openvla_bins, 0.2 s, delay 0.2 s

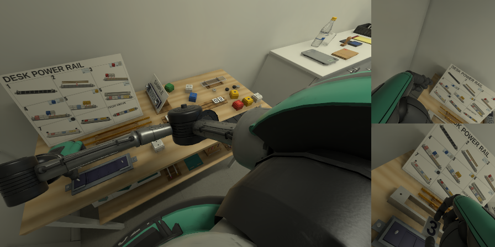R -350 134 436, -5 57 82, -46 -75 48, 19, tips 18 23 107, 17 69 109, 6 45 62, -10 43 56, -22 42 51. L -478 -2 56, 41 -18 89, 91 12 -40, 96, tips 15 12 123, 21 -106 124, 4 -106 125, -13 -107 122, -28 -104 102. Base. Head -34 49. Camera 539, 2 -63 -78

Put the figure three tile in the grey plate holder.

127 133 133 128 128 128 11 128 128 128 128 128 128 128 128 128 128 128 128 128 128 128 128 128 128 128 128 128 255 128 128 128 128 128 128 128 128 128 128 128 128 128 128 128 128 128 128 128 128
